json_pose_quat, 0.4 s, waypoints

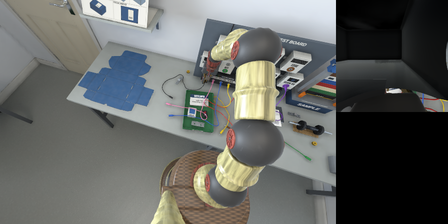R 694 -38 79, 16 -3 -99, -23 -97 -1, 10. Base. Camera 39 195 909, 43 2 -90, 5 -100 0
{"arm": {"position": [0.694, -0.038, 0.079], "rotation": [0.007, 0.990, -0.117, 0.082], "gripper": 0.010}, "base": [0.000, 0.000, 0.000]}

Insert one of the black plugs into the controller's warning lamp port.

{"arm": {"position": [0.705, -0.041, 0.082], "rotation": [0.009, 0.989, -0.117, 0.093], "gripper": 0.000}}
